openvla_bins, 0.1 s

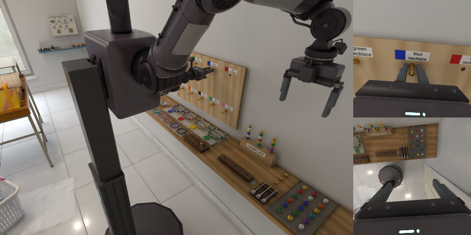R 359 -39 578, 2 86 51, 57 42 -71, 110. L 207 -296 1257, 82 -30 48, 57 42 -71, 24. Base. Camera 793, -2 -86 -51

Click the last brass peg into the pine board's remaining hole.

128 128 128 128 128 128 255 126 129 127 128 128 128 56 128 128 128
